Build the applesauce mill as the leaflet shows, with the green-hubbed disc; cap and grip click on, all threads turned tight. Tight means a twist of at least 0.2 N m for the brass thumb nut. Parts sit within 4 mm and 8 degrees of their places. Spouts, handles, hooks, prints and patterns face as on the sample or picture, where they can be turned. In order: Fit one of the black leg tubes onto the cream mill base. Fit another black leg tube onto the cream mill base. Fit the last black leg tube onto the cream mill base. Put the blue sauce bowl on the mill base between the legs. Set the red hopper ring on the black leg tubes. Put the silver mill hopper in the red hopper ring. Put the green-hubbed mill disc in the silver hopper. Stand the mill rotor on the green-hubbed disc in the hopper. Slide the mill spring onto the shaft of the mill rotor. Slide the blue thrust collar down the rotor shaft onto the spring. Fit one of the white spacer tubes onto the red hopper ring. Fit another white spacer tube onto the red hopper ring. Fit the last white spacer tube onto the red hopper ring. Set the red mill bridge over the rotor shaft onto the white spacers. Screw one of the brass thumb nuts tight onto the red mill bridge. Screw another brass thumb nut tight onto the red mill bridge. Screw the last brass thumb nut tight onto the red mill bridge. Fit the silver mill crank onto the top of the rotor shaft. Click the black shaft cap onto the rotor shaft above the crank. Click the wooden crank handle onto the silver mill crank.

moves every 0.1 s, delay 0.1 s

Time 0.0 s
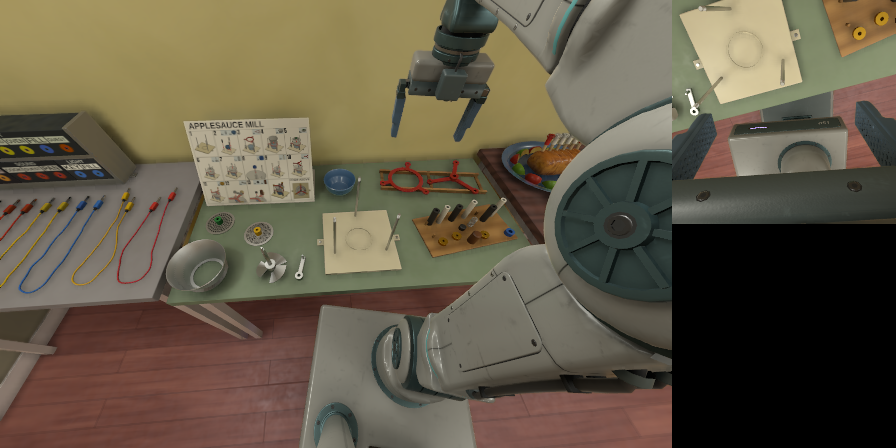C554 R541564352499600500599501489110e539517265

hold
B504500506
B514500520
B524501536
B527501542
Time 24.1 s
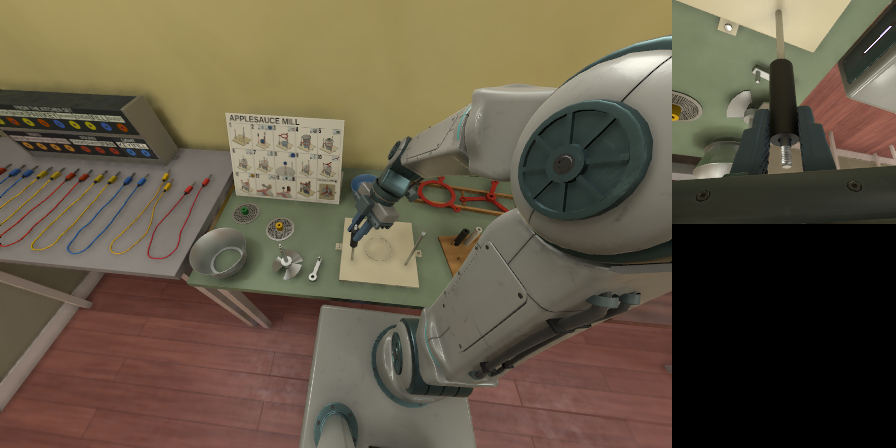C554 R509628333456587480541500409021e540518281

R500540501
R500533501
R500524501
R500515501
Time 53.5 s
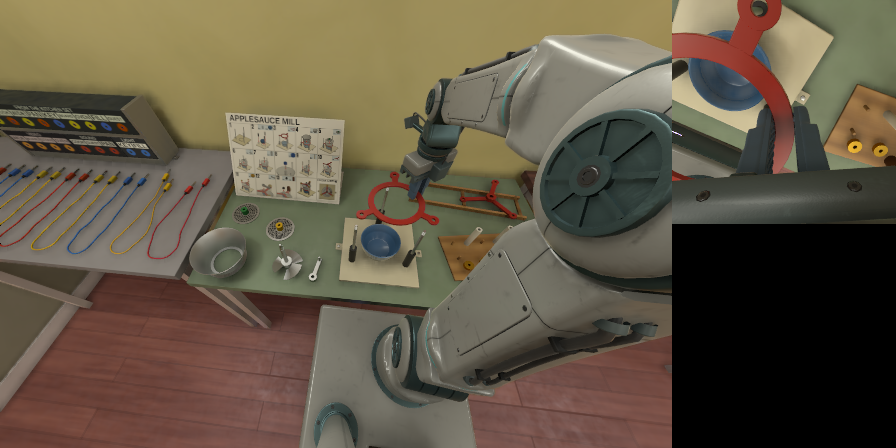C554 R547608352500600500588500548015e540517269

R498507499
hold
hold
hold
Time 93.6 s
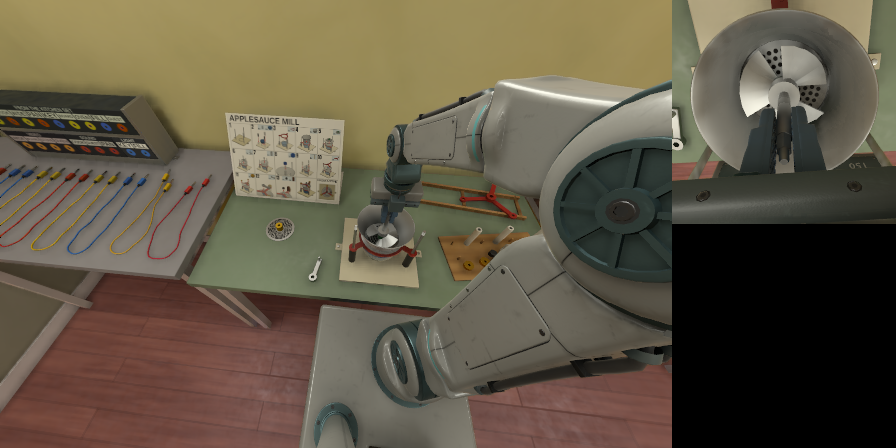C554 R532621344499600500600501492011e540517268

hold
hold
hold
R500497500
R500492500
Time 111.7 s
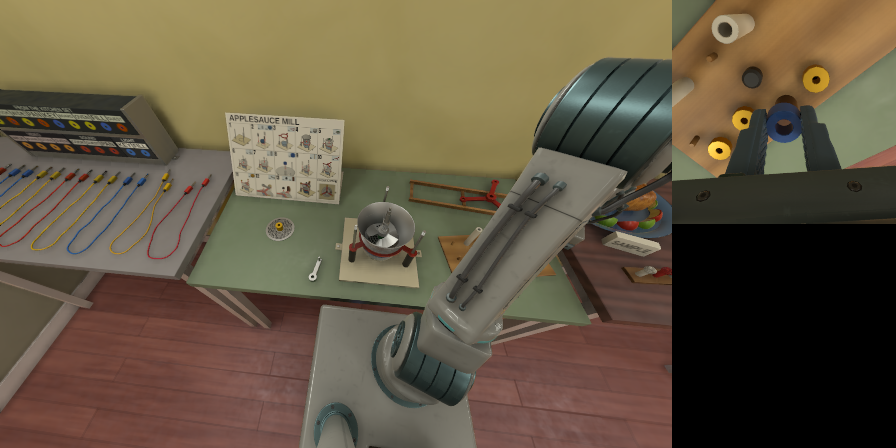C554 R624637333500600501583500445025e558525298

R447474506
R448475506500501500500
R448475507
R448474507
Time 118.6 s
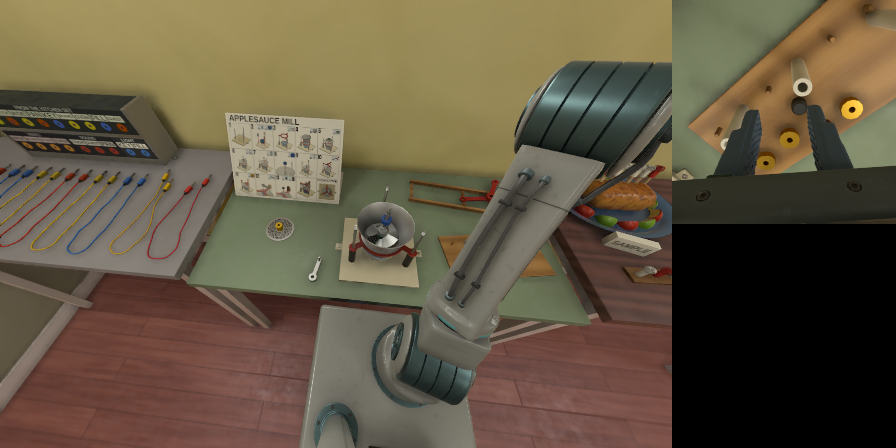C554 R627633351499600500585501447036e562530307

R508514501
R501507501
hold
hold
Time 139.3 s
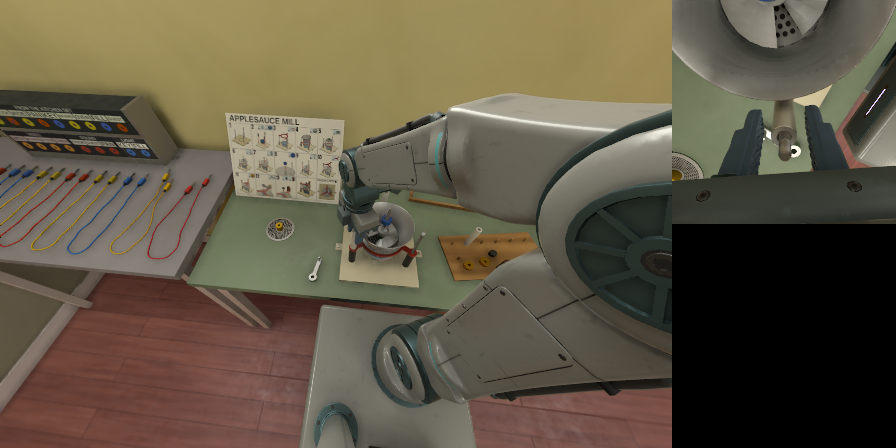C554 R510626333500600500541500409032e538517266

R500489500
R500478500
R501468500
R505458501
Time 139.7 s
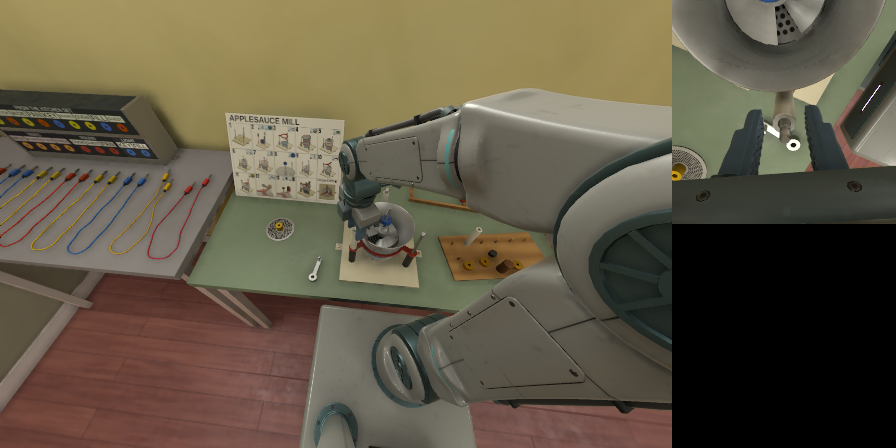C554 R510617334500600500541500409032e540517261

R512454502500502500500
R525461504500505500500
R538473506500507500504
R549489508499508500500
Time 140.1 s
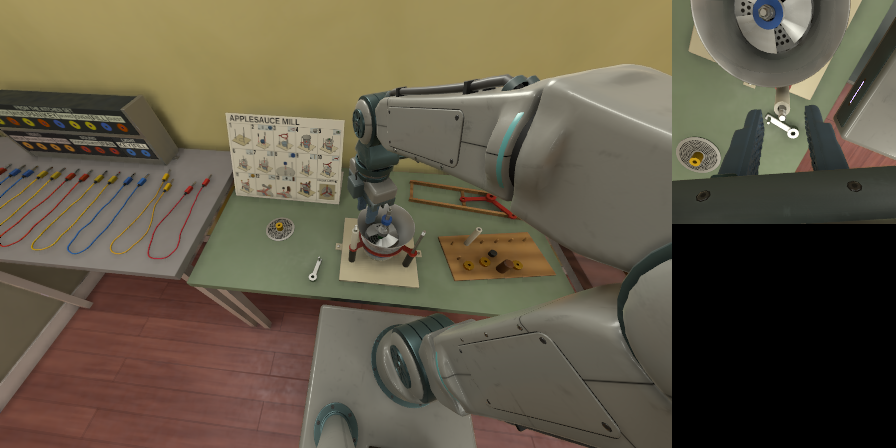C554 R520602335500600501536501407036e543517254

R554501509499509500500
R555508509500509499500
R556509509500509499500
R556509509500509499500
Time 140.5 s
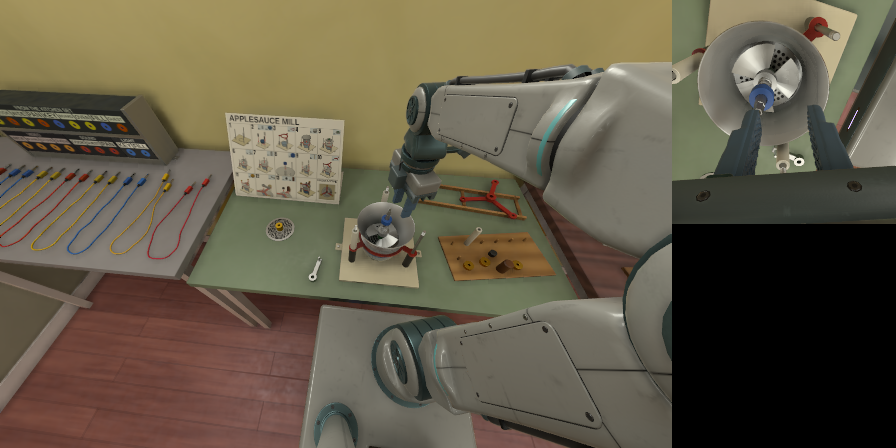C554 R539603339500600500525500403036e543517254

R556509509500509500500
R555509509500509500500
R555509509500510500500
R555509509500510499500
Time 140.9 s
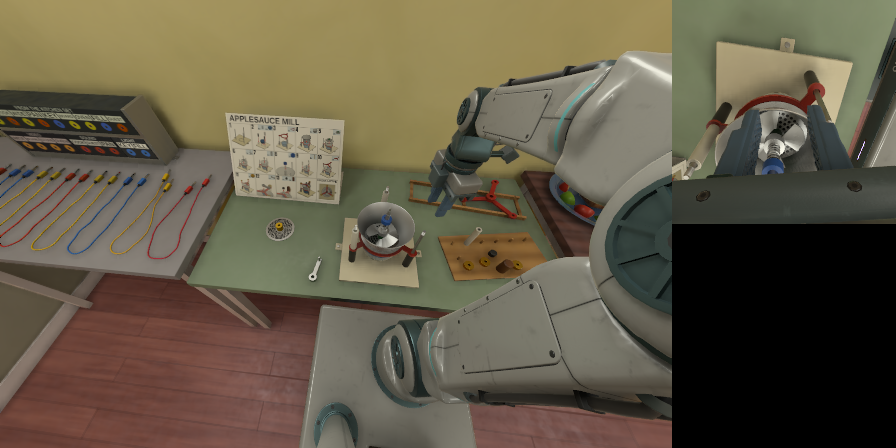C554 R562607342499600500512500401036e543517261

R555509509501509499500
R555510509501509499500
R555512509500509500500
R552519509500509500500
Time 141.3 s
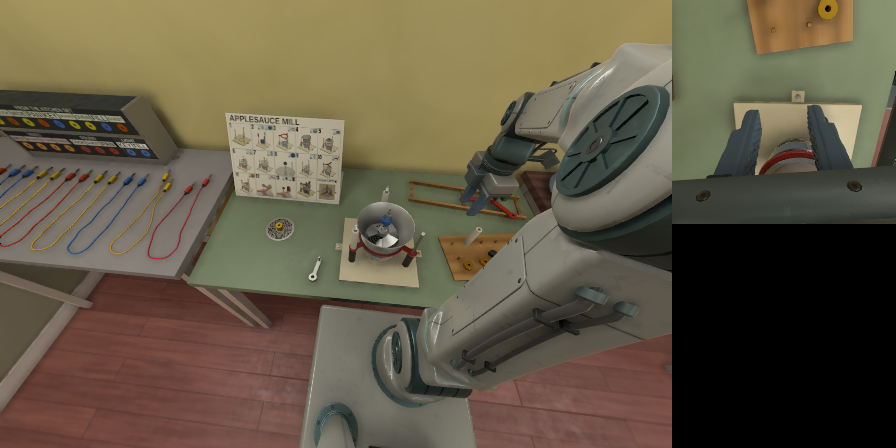C554 R584611346500600500499500400036e544517273

R548527508500508500500e510510543
R539536506500506499500e511512543
R529542505500505499500
R518542503
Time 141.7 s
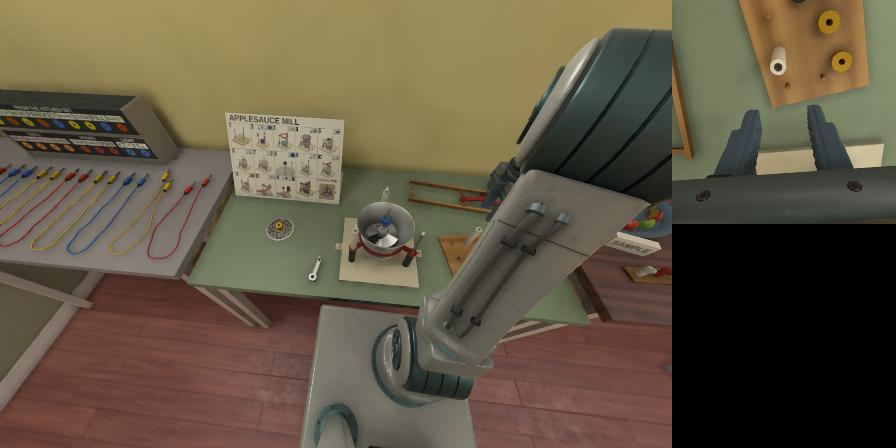C554 R602622349500600500488500401036e549521291

R509537501501502500500
R503527501
R501517500
hold
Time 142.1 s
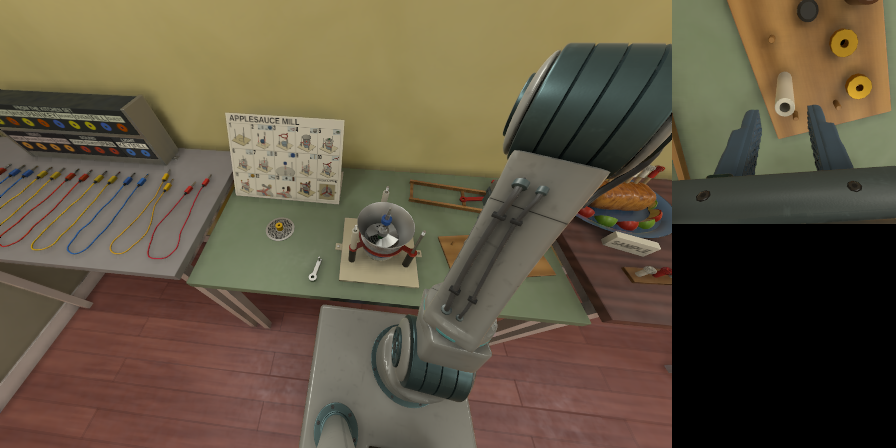C554 R606636350500600501486500401036e553525301

R500502500
R500500500
hold
hold
R500504499
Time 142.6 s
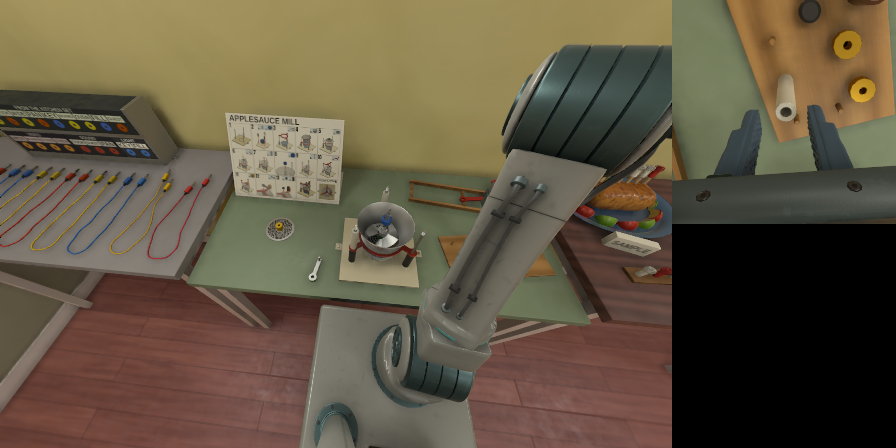C554 R606637350500600501486501401036e553526302

R500510499499500500500
R500518499
R500522500
R500517500
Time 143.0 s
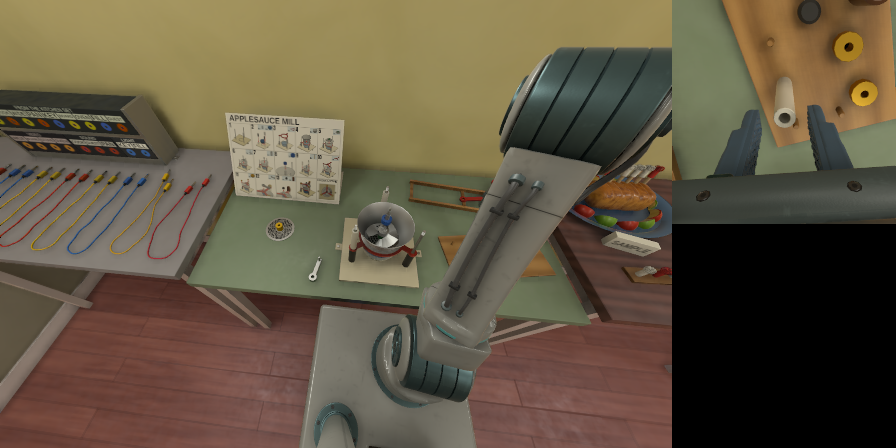C554 R606642349500600500486500401036e555528306

R500510500
hold
hold
R500500500
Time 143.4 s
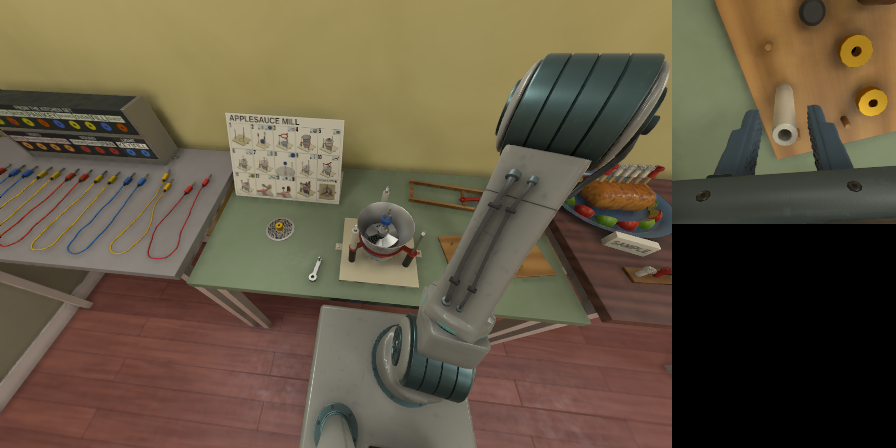C554 R606646349500600500486500401036e556529308

R500501500500500500472
hold
hold
hold
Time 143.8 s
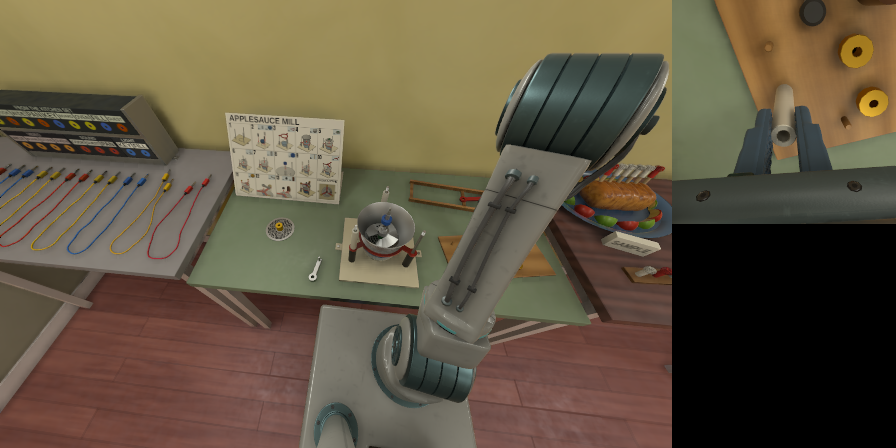C554 R607646349500600500486500401017e556529308

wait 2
R499495500
R499488500
R498477499
R495468498500502500500
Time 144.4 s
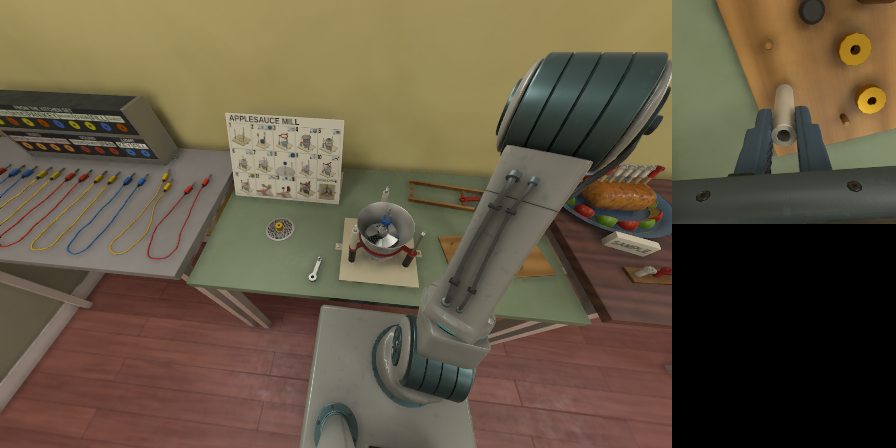C554 R606644349500600500486500401017e555528306

R482462494500505500500
R470461489500508500500
R461461485500509500500
R459461484500510500500
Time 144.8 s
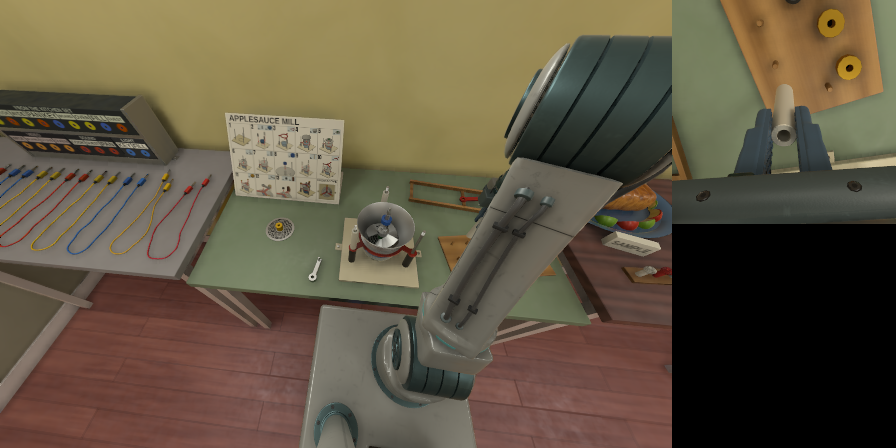C554 R600630347500600500480500402017e549522294

R459460485500511501500
R459460485500511501500
R458461485499510501500
R458461485499510500500
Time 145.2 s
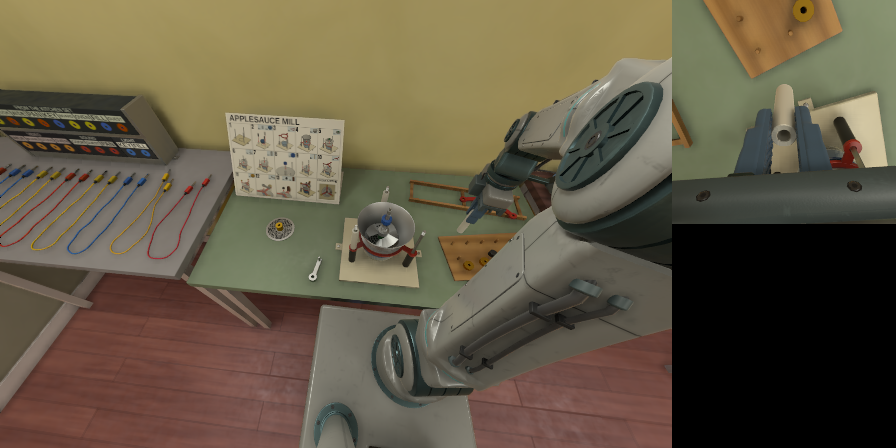C554 R583614341500600501466501406017e545517271

R458460485499511500500
R458461485500511500500
R461463486500510501500
R464467488500509501500
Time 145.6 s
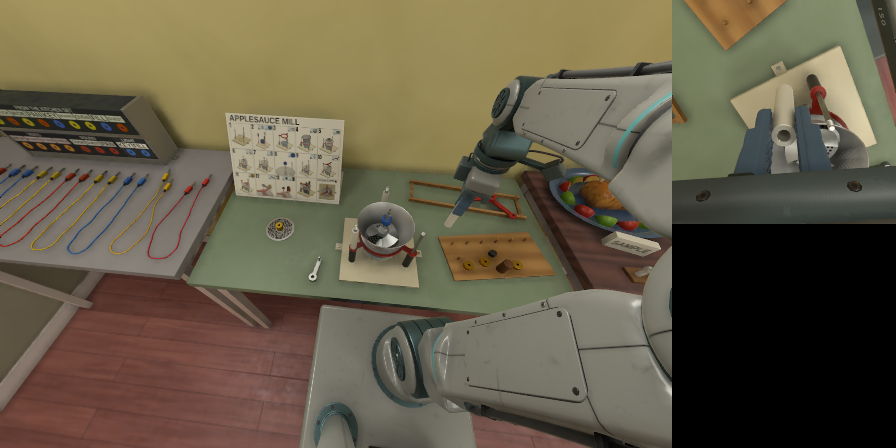C554 R566598335500600500452500412017e545518252

R471476491500507501500
R477488493499505501500
R487500496499503501500
R494507498500502500500
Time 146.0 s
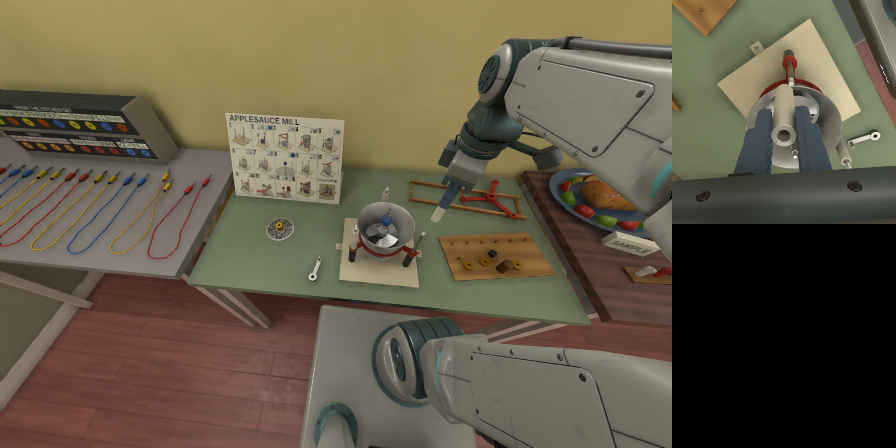C554 R553588330499600500443499418017e544519243

R498507499
hold
hold
hold
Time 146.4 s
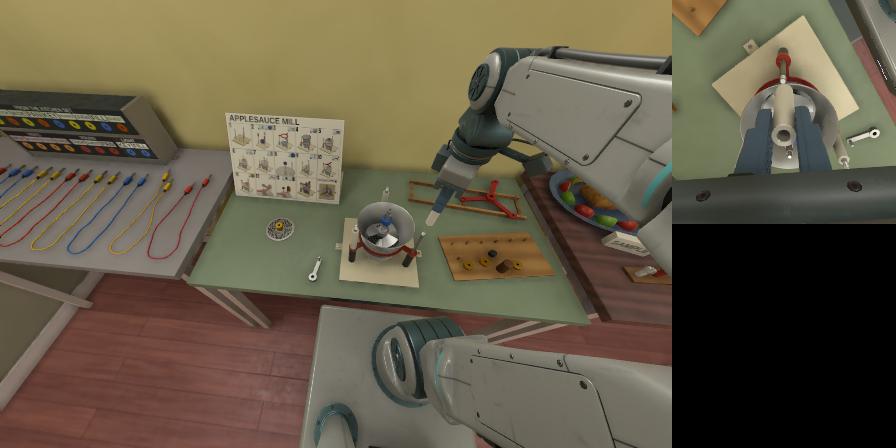C554 R552590330499600500442500419017e544519242

R501504501
R501509501
R500515501
R500518500
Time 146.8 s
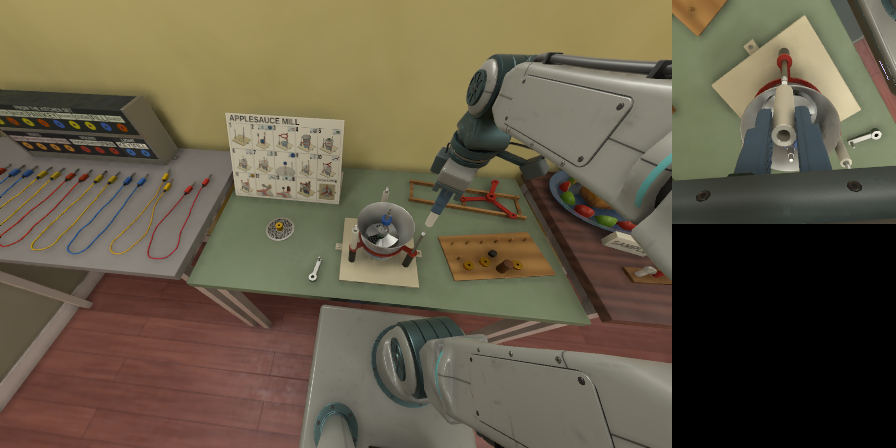C554 R552593330499600500442500419017e544519243

R500516501
R500512500
R500509500
R500509500
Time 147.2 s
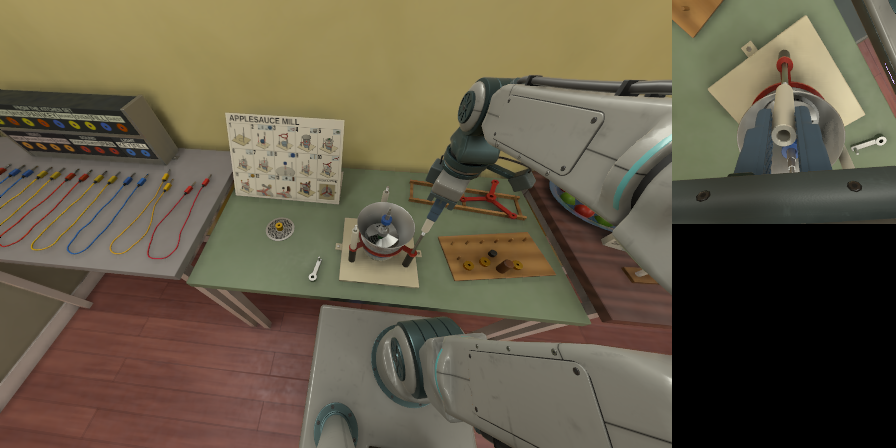C554 R552598330499600500442500419017e544519244

R500509500
R501509500
R501507500
R500506500
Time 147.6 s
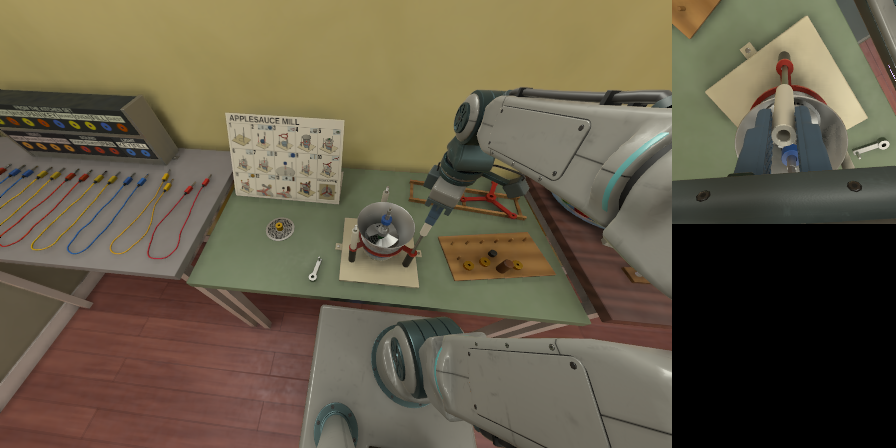C554 R552602330499600500442500419017e544519246

hold
R500503500
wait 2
R499502499
R498501498
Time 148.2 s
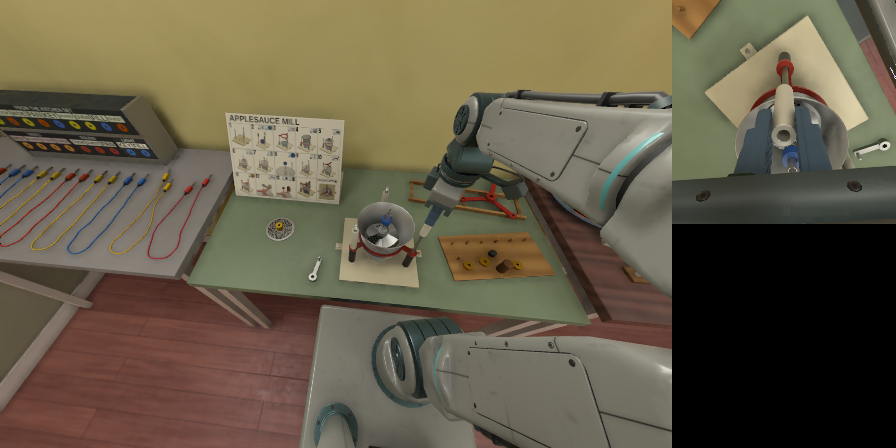C554 R552602330499600500442500419017e544519246

hold
hold
R500500501
R501500502
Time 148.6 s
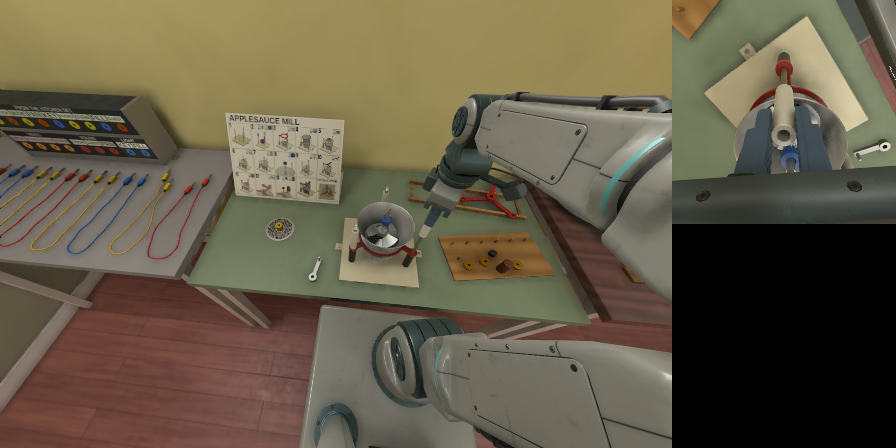C554 R552603329500600500442500419017e544519245

R502500503
hold
R501500502
hold
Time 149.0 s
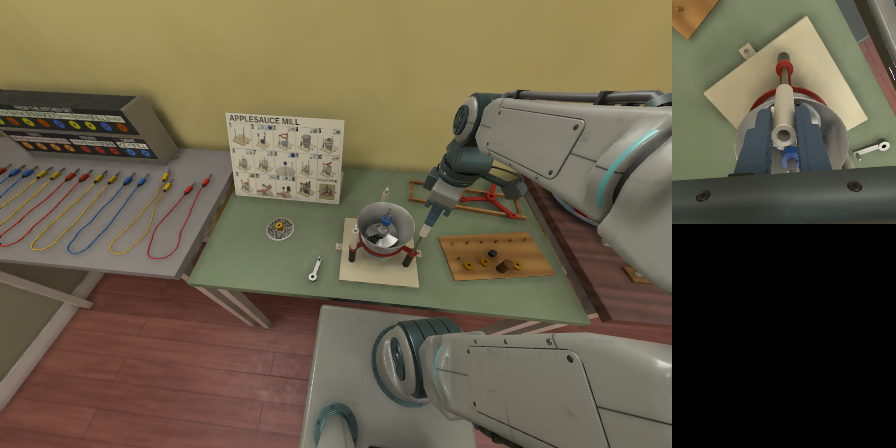C554 R552603330499600499442499419017e544519247

R500501501
R500501500
hold
R500500500
hold
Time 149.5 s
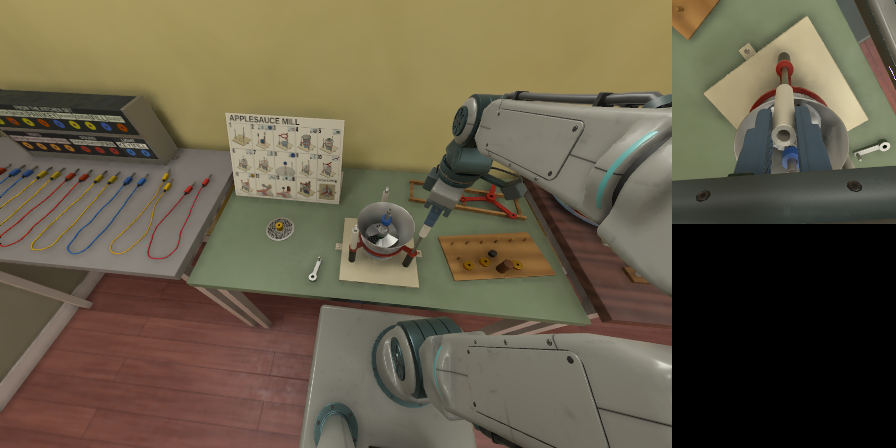C554 R552603330499600500442499419017e544519246

hold
R500505500
R500511500
R500520500
R500528500
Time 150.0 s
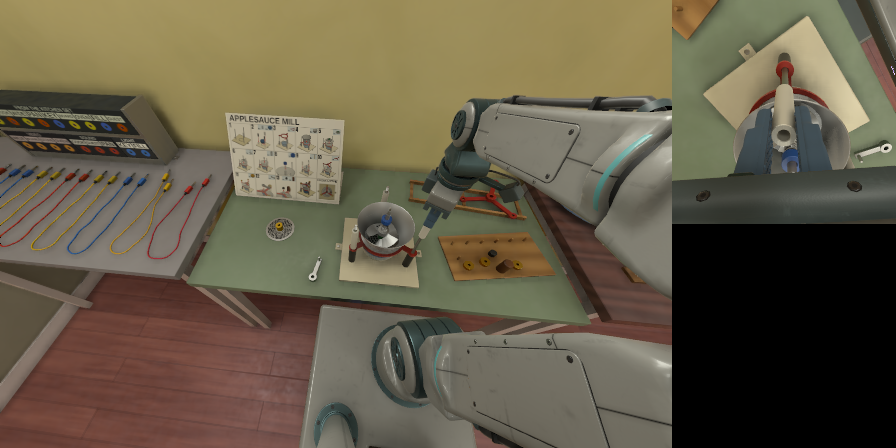C554 R552605330499600500442500419017e544519247

R500535500
R500537500
R500530500
R500522500
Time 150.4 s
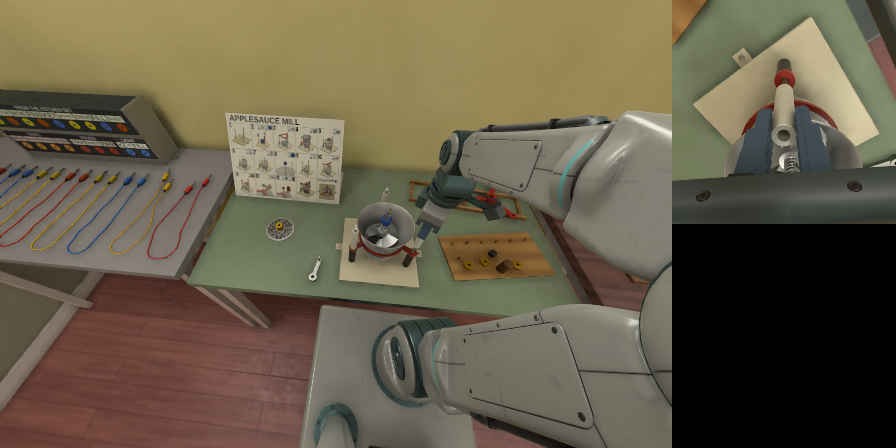C554 R552618330500600500442500419017e543518253

R500514500
R500508500
R500503500
hold
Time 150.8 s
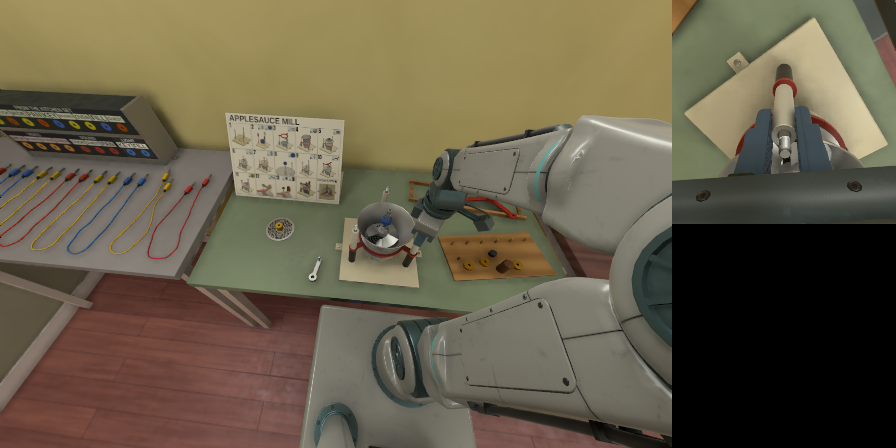C554 R552625330500600500442500419017e543517257

hold
R500500500500500500515
hold
hold
hold
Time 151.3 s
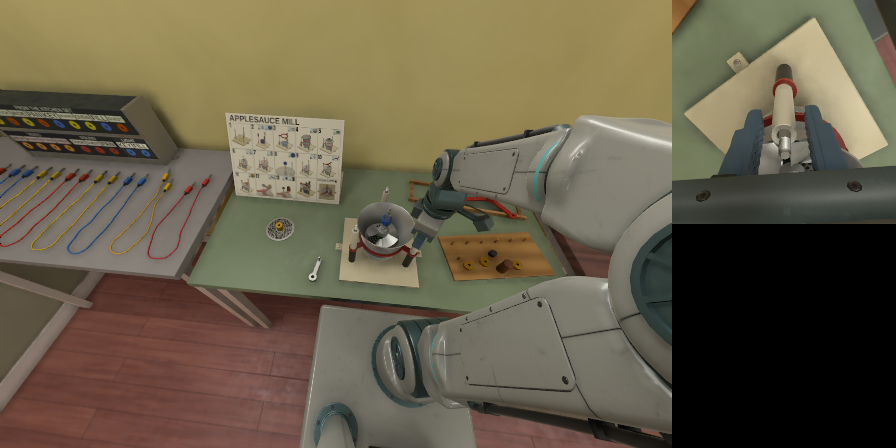C554 R552625330500600500442500419032e543517257

R500497500
R500493500
R500484500
R500474500e505502484
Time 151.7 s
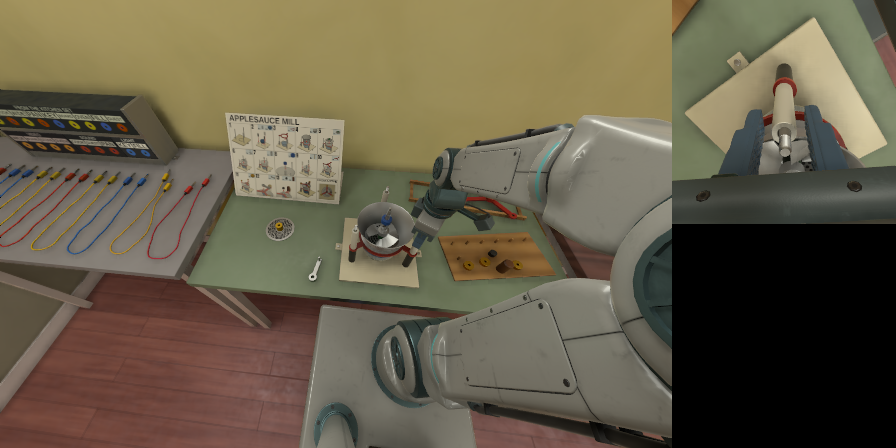C554 R552623330500600500442500419032e543517255

R502466502500499500500
R506463504
R514472510499497500512
R524487517499494500500
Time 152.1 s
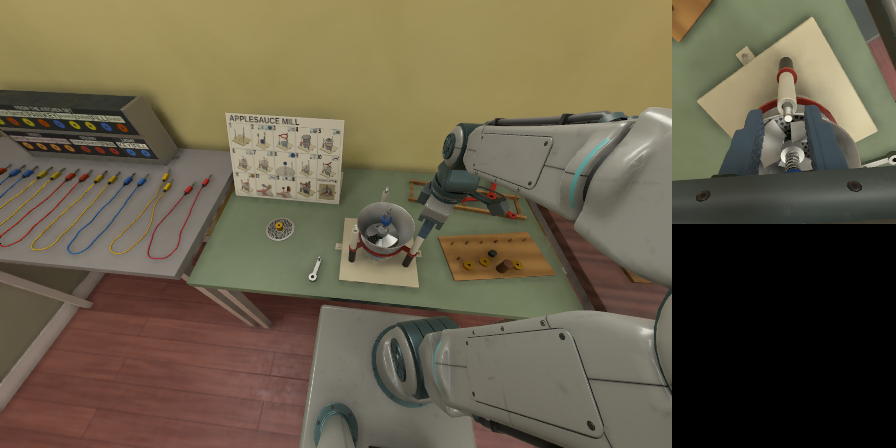C554 R554610331499600500443500418036e544518250

R533504525499492499500
R539514529500491499500
R541519531500490499500
R543520532500490499500
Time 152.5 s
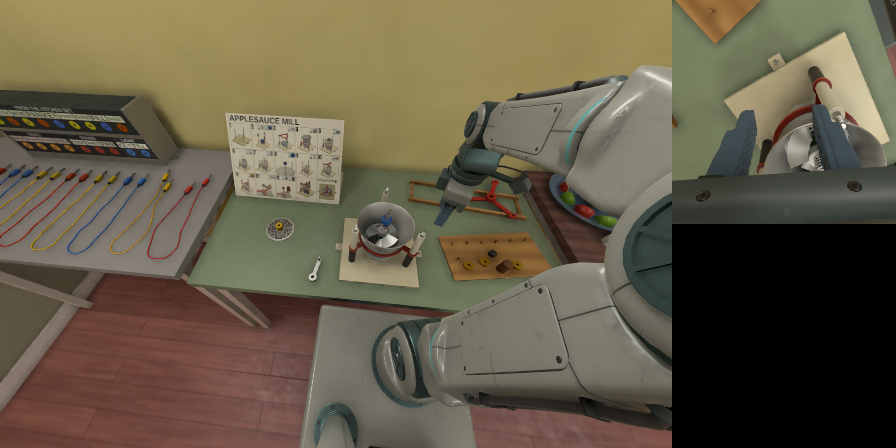C554 R565611340500600499451499413044e544517262

R543520532500490498500
R543520531500490498500
R543520531500490499500
R543520532500490499500
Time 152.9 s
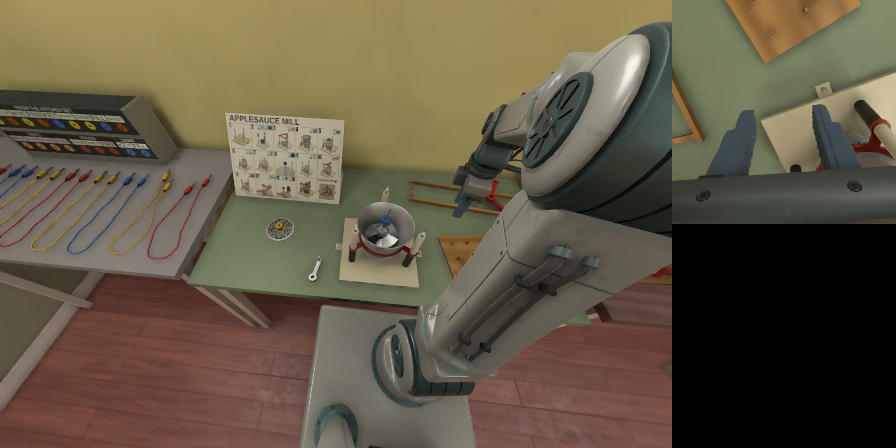C554 R585620354502600499465499406044e545521290

R543520532500490499500
R543520532501490498500
R543520532501491498500
R542520532501490499500
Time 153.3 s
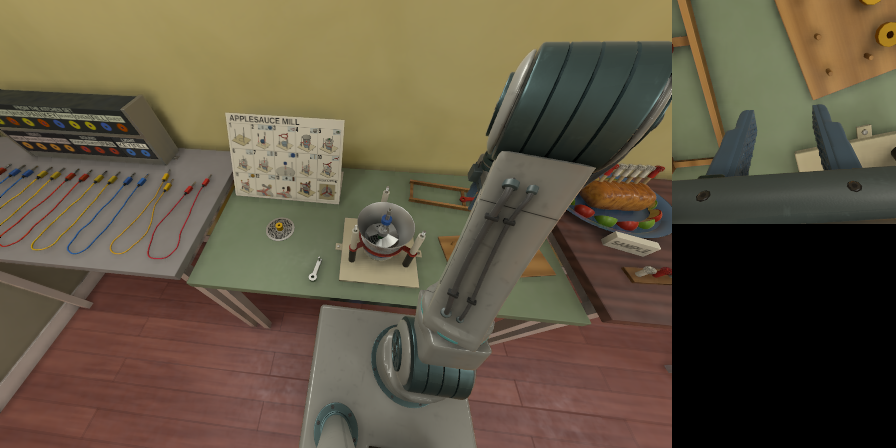C554 R600627365503600499477500403044e550527305

R542520532500490499500
R543520531500490499500
R543520532501490498500
R543520532501490498500
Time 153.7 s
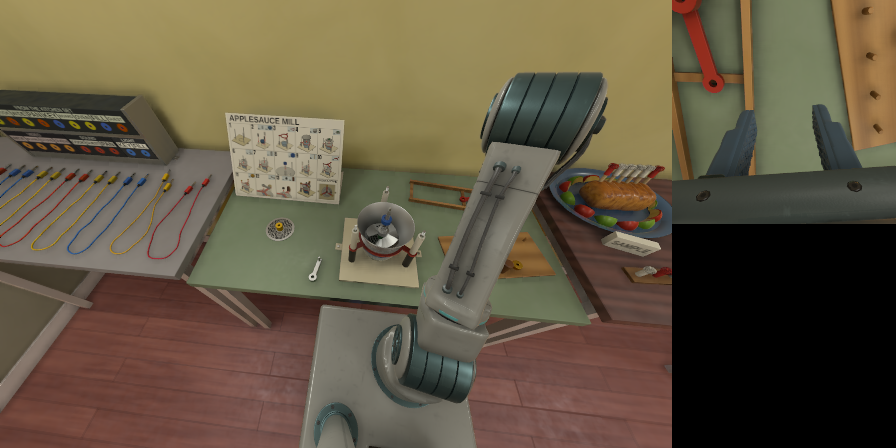C554 R618635378505600499491500400044e561538320

R542519532501490499500
R541519532501491499500
R537520528501492499500
R529521522501493499500
